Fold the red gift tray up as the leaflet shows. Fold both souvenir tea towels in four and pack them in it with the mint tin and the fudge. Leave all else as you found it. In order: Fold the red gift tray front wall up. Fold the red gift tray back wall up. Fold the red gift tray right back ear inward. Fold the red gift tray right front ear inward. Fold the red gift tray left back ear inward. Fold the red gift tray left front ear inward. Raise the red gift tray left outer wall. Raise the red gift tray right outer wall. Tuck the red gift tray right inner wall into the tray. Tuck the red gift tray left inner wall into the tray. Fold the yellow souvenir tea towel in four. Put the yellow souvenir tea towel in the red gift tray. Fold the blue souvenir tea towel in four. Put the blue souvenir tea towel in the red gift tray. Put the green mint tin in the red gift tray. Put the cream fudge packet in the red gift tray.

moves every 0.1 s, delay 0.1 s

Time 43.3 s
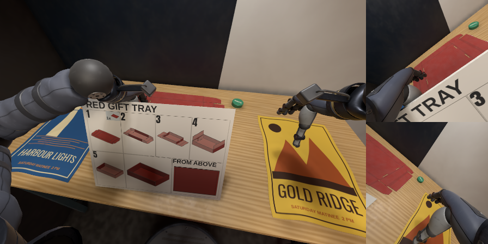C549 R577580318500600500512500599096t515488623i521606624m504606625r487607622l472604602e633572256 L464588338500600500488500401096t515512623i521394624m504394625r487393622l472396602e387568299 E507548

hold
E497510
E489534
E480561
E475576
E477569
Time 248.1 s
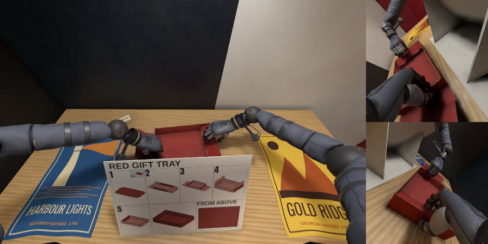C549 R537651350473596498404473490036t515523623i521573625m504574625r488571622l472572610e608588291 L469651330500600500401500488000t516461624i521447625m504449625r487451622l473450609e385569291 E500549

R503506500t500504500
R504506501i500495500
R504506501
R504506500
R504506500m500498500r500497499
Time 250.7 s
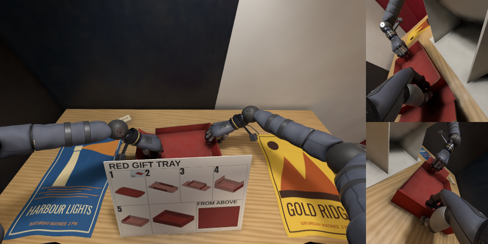C549 R540654351487599499401486490018t516533623i521565625m504566625r487566621l473564609e608586293 L469651330500600500401500488000t515460624i521447625m504449624r487451621l473450609e385569292 E500549

R502507500501501490500t502523491i499486496
R502508500501500490500
R503509500500500490500t503526489m500494499r500498499l500499500e497492506
R504509500500501493500
R504509500500501496500t503529488i500486496l500499500
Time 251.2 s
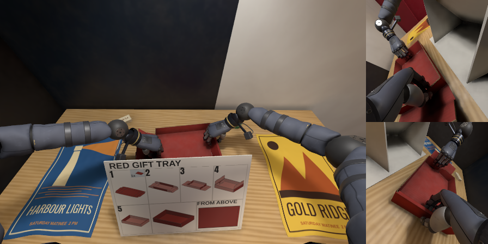C549 R539654351501600501401501490018t515532624i520564624m505566624r487565621l473563609e607582296 L469651331500600501401500488000t515460624i520446625m504449625r487451621l473450609e385569292 E500549

Rt503530487l500499500
Rt503531486i500485495m500493498
Rt504532485
hold
Rt504534484i499484495m500492498
hold
Rt504535482i500483495
R504507500t505536481i500482494m500491497
R503506500500500499500
R501504500t505537480r501498500
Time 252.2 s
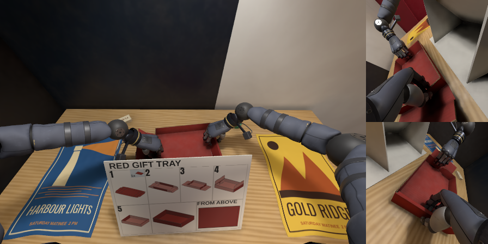C549 R539654351503600501401503490018t515532624i521564624m505566624r487565621l473561609e607581297 L469651330500600500401500488000t515460624i520446625m504449624r487451621l473450609e385569292 E500549

R500502500500500500500
R500502500500500502500
R501501500499500505500
R502501500499500506500i499481494r500497499
R502501500499500507500
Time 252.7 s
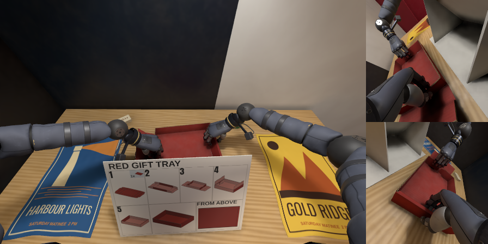C549 R539654350497600501401497490016t516533623i521563624m504565624r488565621l473561609e607582295 L469651330500600500401500488000t515460624i520447625m504449624r487451621l473450609e385568291 E500549

R502500500499500507500
R502500500499501508500
R503500501499501508500
R503500501499500508500
R502499501499500508500t504534482i499479492m500490497r500496499l501497499
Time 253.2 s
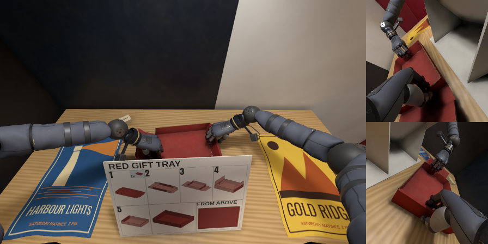C549 R540654350483598498402483490016t516535623i521565625m504566625r488566621l472563609e608586292 L469651330500600500401500488000t515460624i520446625m504449624r487451621l473450609e385568291 E500549

R502499500499501508500
R503499500499501508500
R503500500499501508500
R502500501500501506500t505532484r500494498
hold
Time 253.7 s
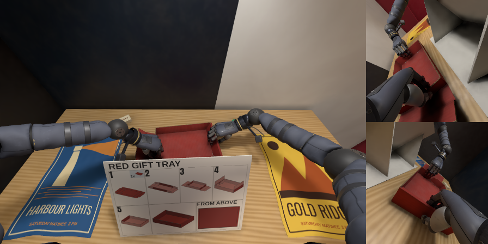C549 R541654350469595496406469490015t515536622i520565625m504566626r487566622l472565609e607590290 L469651330500600500401500488000t515460624i520446625m504449624r487451621l473450609e385568291 E500549

hold
hold
hold
Rt499508501i501492500m500491500r500491500l501488498
Rt500516498i501486496m501486494r501485495l502486496
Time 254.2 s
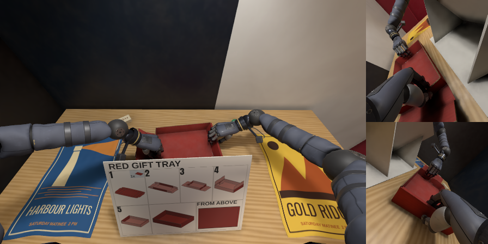C549 R541654350467594496406467490015t515536622i520565625m504566626r487566622l472565609e607591290 L469651330500600500401500488000t515460624i520446625m504449624r487451621l473450609e385568291 E500549

Rm501486494r501486495
Rt501521494i500489496m500490495r501490495l503491497
Rt501522495i500491498m500492498 Lt500479491i500508497
Rm500492498
Rt501521495i500490497m501491497
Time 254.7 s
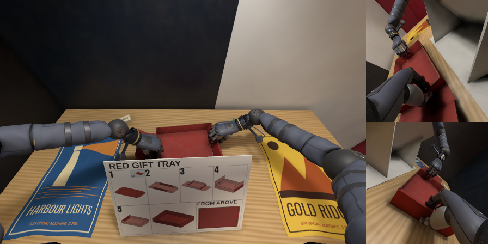C549 R541653350467594496406467490015t515531626i522561625m504561625r487561621l472560608e607590290 L469651330500600500401500488000t515460624i520446625m504448625r487451621l473450609e385568291 E500549

hold
hold
R500503500500502497500t500511498i499495499m500496499r500496498l501497499e503495501
R497502499500501493500t499500500i499500500m499500500r500501500l500501500
R495501498501501492500t500499500i500502500m500502500r500502500l500502500
R494501498501501492500t500498500i500503500m500503500r500503500l499504500
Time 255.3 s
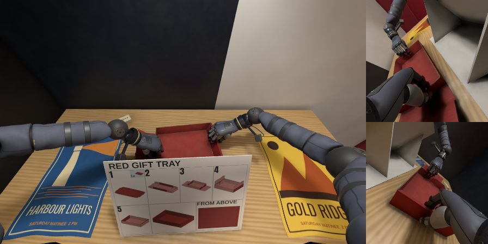C549 R540652351472596497404472490017t515529627i522560626m504561626r486561621l473560608e608588291 L469651330500600500401500488000t515459624i521446625m504448624r487451621l473450609e385568291 E500549

R493500497501501491500t500498499i500504500m500504500r500504500l499505500
R493500497501500491500t500494498i500507500m500507500r500508500l499508500
R495501498501500491500t501494497i499513499m500512499r500512501l500511501
R496502499501500489500t501497496i499512498m500512498r501508501l500507501
R497502500501500488500t501500496i498510498m500510498r501502501
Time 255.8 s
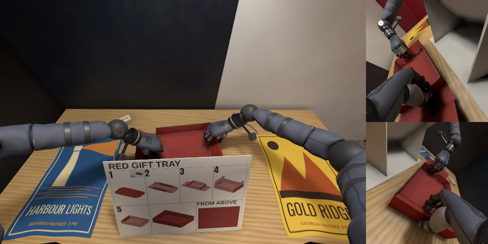C549 R538652350488599499401488490035t515520626i522569626m504570626r487570621l472569609e608584293 L469651330500600500401500488000t515460624i521446625m504448624r487451621l473450609e385568291 E500549

R498503500501500489500t500503499i499504499r501498500l500501500
R498503500501500489500t500501501i500498501m500503501r500499500
R498503500501500488500t500499501r500501500
R497503499501500488500t500498501i500496501m500501501e492489511
R498503500501500489500i500496500
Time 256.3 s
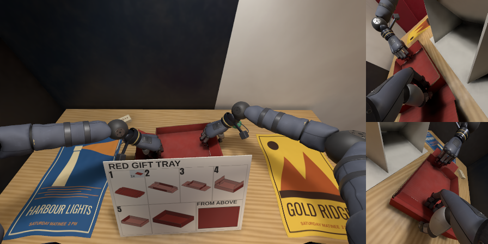C549 R537654350510599501401510490045t515519624i521576625m504580625r487572621l472573609e605579298 L469651330500600500401500488000t515460624i521446625m504449624r487451621l473450609e385568291 E500549

R499502500501500493500i500495500
R500501500t501513498i500494499m500496499r500498500l500501500
Rt502529493i500488498m500492499r500496499
Rt504542485i499481494m500488497r500494499
Rt504538486i499481494m500491498r501493498l500498500
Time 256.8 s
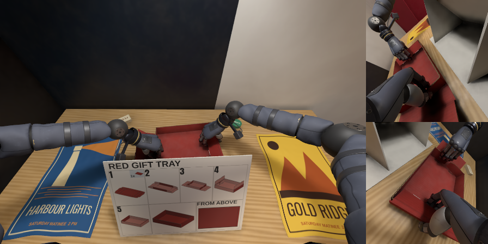C549 R537654350521598503403521490038t515521624i521571625m504577624r487574622l472574609e603577301 L469650330500600500401500488000t515460624i521446625m504449624r487451621l473450609e385568291 E500549

Rt504535486i499477493m500492498r501492498l500495500
Rt503529489i500481495m500495499
Rt503524492i500484496m500498500r500494499
Rt502519495i500488498m500500501r500496499l501497500
Rt501514497i500491499m500502501r500498500l500498500
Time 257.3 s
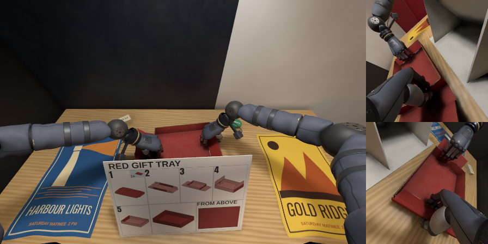C549 R538654350522598503403522490027t515527623i521569624m504570623r488572621l472574609e603577301 L469651330500600500401500488000t515460624i521447625m504449624r487450622l473450609e385568291 E500549

R498499500499501504500t501508499i500495499m500503501l500499500
R498500499499501509500t501505499i500497499r500499500
R499501499499500512500t501504499i499498499m500503500
R500501499499500512500t501505499m500502500l500498500
R500501500499500511500t501510498i499495499m500501500r500497499
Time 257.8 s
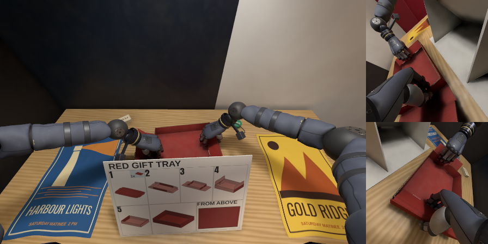C549 R537654349509600501401509490036t515521624i521570625m504573625r487573622l472574609e605580298 L469651330500600500401500488000t515460624i521447625m504449624r487450622l473450609e385568291 E500549

R501501500498500511500t502519496i500491498m500498499
R502500500498500510500t503529492i500487497m500495499r500496499l500497500
R502500500499500510500t503533490i500484496m500494499
R502499500499501510500t503533490
R502498500499501510500r501495499
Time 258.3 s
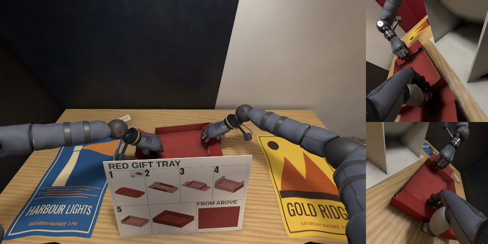C549 R537654349493600499401493490035t515521624i521570625m504571624r487573622l472575609e607584295 L469651330500600500401500488000t515460624i521447625m504449624r487450622l473450609e385568291 E500549

R502498500499501511500t503530492i499485497m500498500
R502498501499501511500t503528493i499487497m500499500l500496500
R502498501499500509500t502525494i499488497m501500500r500496499l500497500e501504496
Rt502523495i500488497m500500499
Rt502521496i500489498r500496499
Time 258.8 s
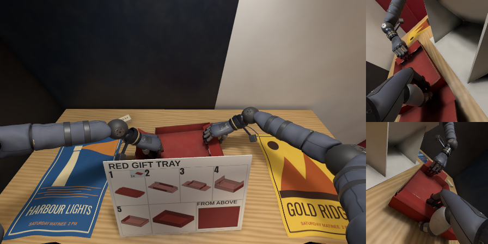C549 R537653350478598498403478490038t515519624i521572626m504571625r488575622l472575609e607587292 L469650330500600500401500488000t515460624i521447625m504448624r487450622l473450609e385568291 E500549

Rt502520496i500490498
Rt502524495i499487498
Rt501517497i499491498m500499500r500497499l500498500
R499500499500501502500t500504500i500498500r500499500l500499500
R498499499t500499500i500501500m500501500r500501500l500501500
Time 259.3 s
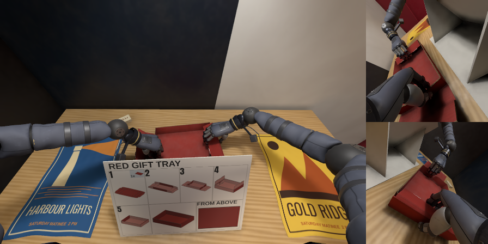C549 R537653350477597498403477490039t515518625i521572626m504572624r487575622l472575609e608587292 L469651330500600500401500488000t515460624i521446625m504449624r487450622l473450609e385568291 E500549

R497498499499500503500t500498500i500502500m500503500r500502500l500503500
R497498500499500503500t500498500i500503500m500504500r500504500l500504500
R496498499t501497499i500506499m500506500r500505500l500504500
R496498499t501491499i500514500m500514501r500512500l499515499
R496498499500500501500t501487499i500516500m500515501r500514500l499516498
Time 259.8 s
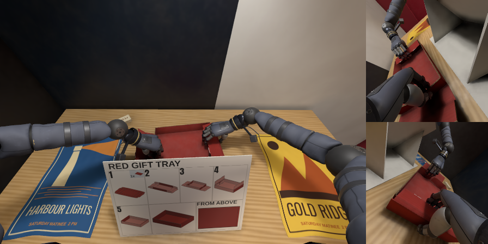C549 R536652349474597498404474491053t514510624i521578625m504577624r487580622l472581609e608588291 L469651330500600500401500488000t515460624i521447625m504449624r487450622l473450609e385568291 E500549

R497498500500500502500t501488499l501512497
R498498500r500505499l501503499
R498498500499500501500i500501500m500502500
R498498499499500502500t500500501l500499501 Lt500478490i500507497m501508496
R498499499500500502500t500502501
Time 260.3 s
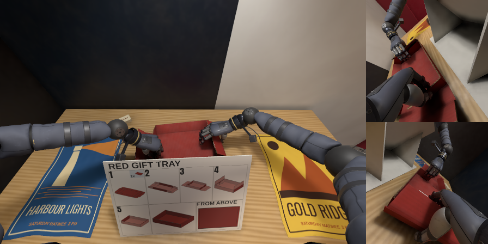C549 R534651349472596497405472491081t515496623i521592626m504591625r487592622l473595607e607588291 L469651330500600500401500488000t515460624i521447625m504449624r487450622l473450609e385568291 E500549

R498499500t500504501
R498497500500500502500t501506501
R500494500500500503500t501506501
R502492499500500504500t501506501
R501490500499500505500t501506501
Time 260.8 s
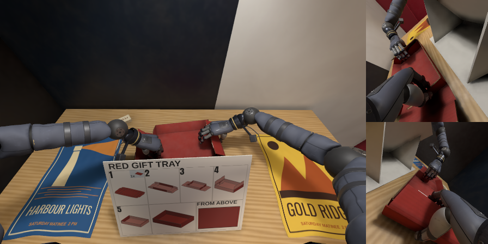C549 R534650349468595497406468491079t515498624i521592626m504592625r487592621l473594607e608589291 L469651330500600500401500488000t515460624i521446625m504448625r487450622l473450609e385568291 E500549

R501489500499500505500
R501490500500500504500t501506500
R501490500500500504500 Lt501477490i499506498
R501490500499500505500t501506500
R501491500499500505500
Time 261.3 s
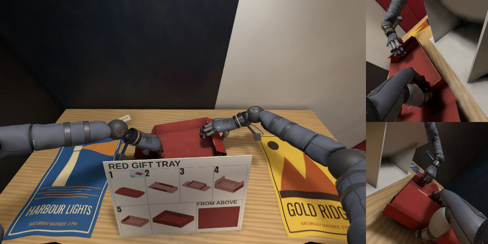C549 R534644349460592497409460491076t515501624i521592626m504592625r487592621l473594607e609589289 L469651330500600500401500488000t515460624i521447625m504448625r487450622l473450609e385568291 E500549

hold
R500499499
hold
hold
R499504500500501498500t501499501i500506500m500506500r500505500l500504498
R500507500500501496500t501489500i500514499m500514500r500510500l499510495
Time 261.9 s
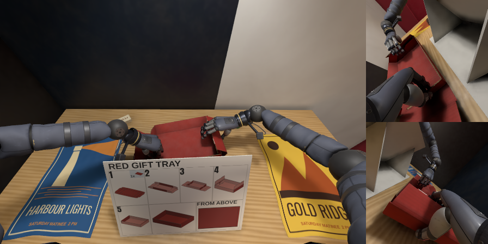C549 R534641349456590496411456491075t515502624i521592626m504592625r487592621l473594607e609589289 L469651330500600500401500488000t515460624i521447625m504448625r487450622l473450609e385568291 E500549

R500508499500500495500t502486499m500514500r500514500l499510495
R500508500501500495500t502488498
R499508500501500496500t501493497 L500501501
R501508500500500495500e499496503 L500502501
R504506501500500495500e500494503 L500503501
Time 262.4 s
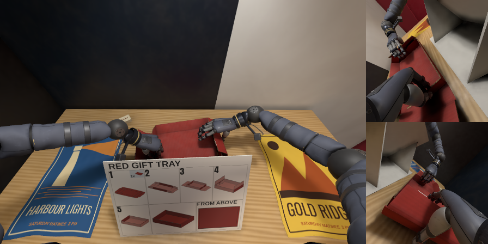C549 R535646349463593497408463491096t516485622i521606624m504606626r487607621l472604602e609589290 L469651330500600500401500488000t515460624i521446625m504448625r487450622l473450609e385568291 E500549

R508504502501500495500t501502501e502494501 L499504501
R510504502501500495500t500503502 L499504501
R510503502500500496500t500503502
R510503502500500495500t499503501
R510503502500500495500
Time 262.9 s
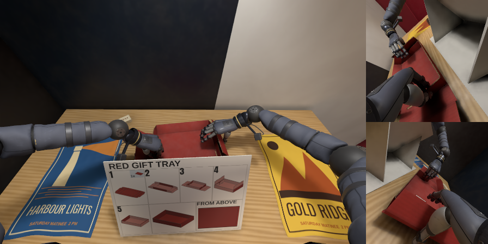C549 R539649350471596497405471491096t516486623i521606624m504606626r487607621l472604602e609587291 L469651331500600501401500488000t515460624i521446625m504448625r487450622l473450609e385569292 E500549

R511500502
R512498502
R512497502
R512497502
R512498502
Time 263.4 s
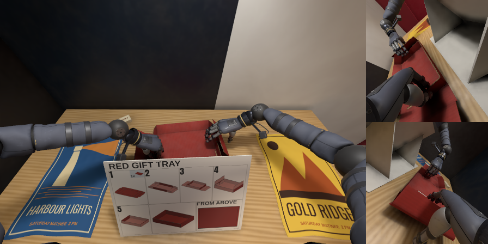C549 R545648351476597497404475491096t515488623i521606624m504606626r487607621l472604602e611585290 L469651331500600500401500488000t515460624i521446625m504448625r487450622l473450609e385569292 E500549

R511496502
R508490502
R506483502
R505480501500500501500e507489500
R505480502
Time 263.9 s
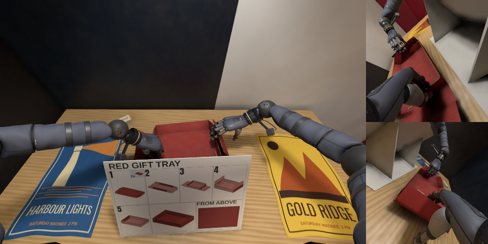C549 R550644351476597497404475491096t515488623i521606624m504606626r487607621l472604602e613583289 L469651331500600500401500488000t515460624i521446625m504448625r487450622l473450609e385569292 E500549

R505480502
R504481501
R502489500500500501500
R501496501
hold
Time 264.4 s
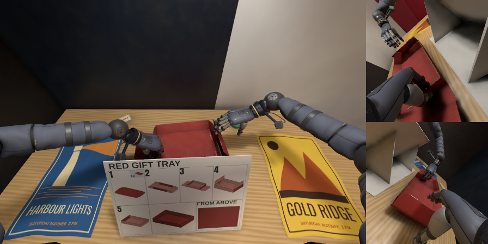C549 R553634352474597498404474490096t515488623i521606624m504606626r487607621l472604602e616578288 L469651331500600500401500488000t515460624i521446625m504448625r487450622l473450609e385569292 E500549

hold
hold
hold
hold
R500501501
hold
hold
hold
hold
hold
hold
hold
hold
hold
hold
hold
hold
hold
hold
hold
hold
hold
Li500507497m500507497
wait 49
Lm501508496r501505498
hold
hold
hold
hold
hold
hold
hold
hold
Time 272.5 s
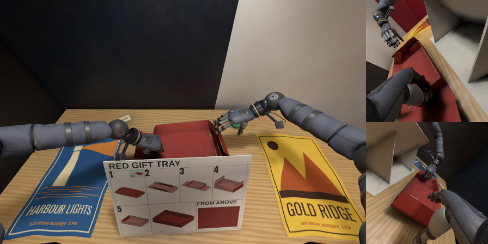C549 R553634352474596498404474491096t515488623i521606624m504606626r487607621l472604602e616578288 L469651331500600501401500488000t516459624i521446625m504448625r487450622l473450609e385569292 E500549

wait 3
R498502498499500502500 L499502501t500487495i500504499m500505498r501503499
R496503496499499505500 L499500501t500499500i500501500m500501500r500501500
R495504495499499506500 L500498501t500501500i500499500m500499500r500499500l500498500
R495504495499499506500 L500497501t500503500i500497500m500497500r500497500l500497500
R496504495500499506500 L501496501500499500500t500503500i500496500m500496500r500495500l500496500
R496504494500499506500 L501495502t500507500i500493500m500491500r500489500l499491500
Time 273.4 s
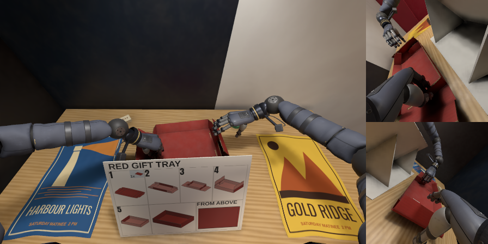C549 R551635350466594496406466490096t515488623i521606624m504606626r487607621l472604602e616581286 L469650331500600500401500488001t516462624i521444625m504447625r487449622l473449609e385568291 E500549

R496504494499500506500 L499494508t499515500i500485500m500484500r500479501l500479500
R495504494499500506500 L498493515t499514500r500483500l500480500
R495504495499499506500 L498493519m500489500r500488499
R496504495499499506500 L497493520l500494500
R497503497500499505500 L497493519l500498500
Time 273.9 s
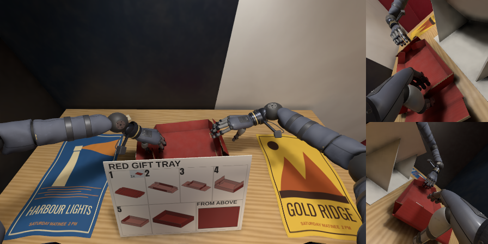C549 R548637346456590495411456489096t515488623i521606624m504606626r487607621l472604602e616585284 L469647337500600500401500487032t515477624i522429625m504430625r487429622l472427609e386568293 E500549

R498504498500500504500 L497493519
R499504499499500504500 L498495519e507499507
R500504500499500504500 L498497519e508498508
R500504501500500504500 L498497520
R499504500500500504500 L498497520
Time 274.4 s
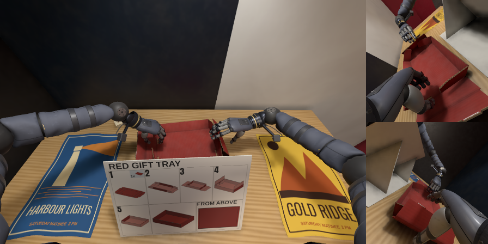C549 R547639346449586493415448489096t515488623i521606624m504606626r487607621l472604602e614588284 L467644347500600500401500487036t515479624i522428625m504428625r487427621l472425609e390568296 E500549

R499503499499500504500 L498497519
R500503500499500504500 L498497518
R500502500 L498499511
L500500504
hold
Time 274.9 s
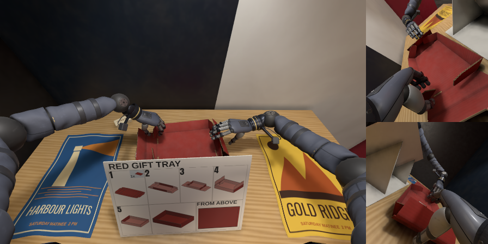C549 R546641345443582493419442490096t515488623i521606624m504606626r487607621l472604602e612591284 L466643356500600500401500487036t515479624i522428625m504428625r487427621l472425609e394569299 E500549

hold
hold
hold
L499500499
hold
hold
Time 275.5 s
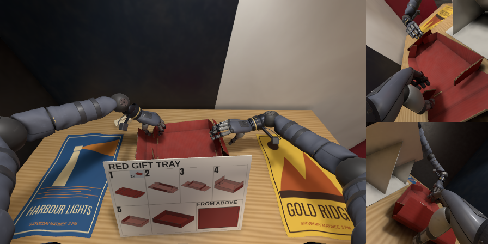C549 R546641345443582493419442490096t515488623i521606624m504606626r487607621l472604602e612591284 L466643356500600500401500487036t515479624i522428625m504428625r487427621l472425609e394569299 E500549

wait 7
Lt500498500i499502500m500501500r500501500l500502500
Lt500495500i499505500m500505500r500504500l500505500
Lt500495500l500505500
Lt500495500i500505500m500505500r500504500l500505500
Lt500496500i500505500m500505500r500504500l500505500
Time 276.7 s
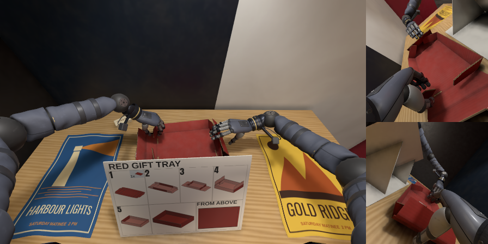C549 R546641346443582493419443490096t515488623i521606624m504606626r487607621l472604602e612591284 L466643356500600500401500487027t515474624i521433625m504432625r487430621l472430609e394569299 E500549

Lt500496500i500505500m500505500r500504500l500505500
Lt500496500i500505500m500505500r500504500l501505500
Lt500496500i500506500m500505500r500504500l501505500
Lt500496500i500506500m500505500r500504500l500505500
Lt500496500i500506500m500505500r500504500l500505500
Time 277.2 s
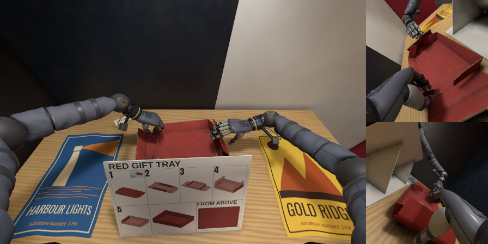C549 R546641345443582493419443490096t515488623i521606624m504606626r487607621l472604602e612591284 L466643356500600500401500487014t515468624i521440626m504439625r487436621l473437609e394569299 E500549

Lt500496500i500506500m500505500r500504500l500505500
Lt500496500i500506500m500505500r500504500l500505500
Lt500496500i500505500m500505500r500504500l500505500
Lt500495500m500505500r500505500l500504500
Lt500499500i500503499m500501500r500506500l500505500
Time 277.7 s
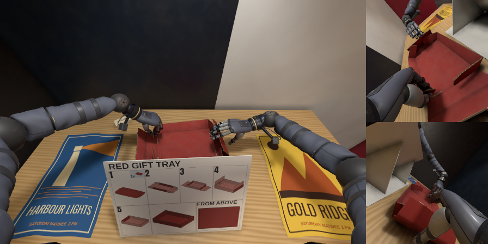C549 R546641346443582493419443490096t515488623i521606624m504606626r487607621l472604602e612591284 L466643356500600500401500487001t515464625i521448626m504446625r487442621l472445609e394569299 E500549

Lt501491497i500507498m500501499r500510500l500506500
L500500500t502483493i499510496m501503497
Lt502478491i499512495m501505497r501503499
Lr502505498
Lt502479491i499513494
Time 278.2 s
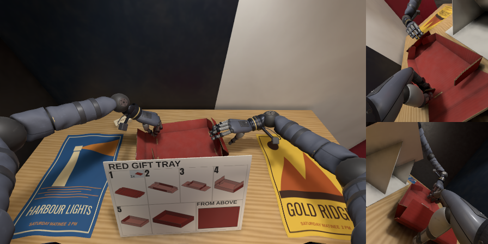C549 R546641346443582493419442490096t515488623i521606624m504606626r487607621l472604602e612591284 L466643356500600500401500487000t515462624i521449626m504448624r487449622l472452609e394569299 E500549

Lr501503499
Lr500503498
hold
hold
L501503496
L502505493
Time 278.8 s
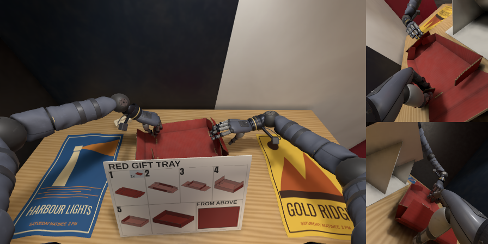C549 R546641345443582493419443490096t515488623i521606624m504606626r487607621l472604602e612591284 L466643356500600500401500487000t516461624i521449626m504448624r487449622l472452609e394569299 E500549

L501507491
L501508492
L502510493
L502510493
L501511493
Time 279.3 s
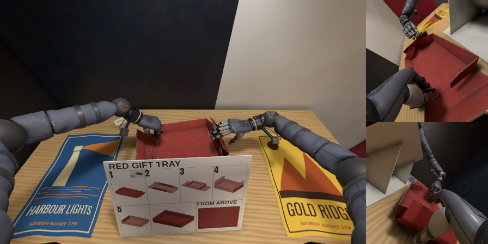C549 R546641346443582493419443490096t515488623i521606624m504606626r487607621l472604602e612591284 L467646353500600501401500487000t516461624i521448626m504449624r487450621l472452609e393571298 E500549

L501511494t501480492i498515494m500503499r501502499l501500500
L501512494e501502500
L501512495
R500500500 L501512497
L500512497
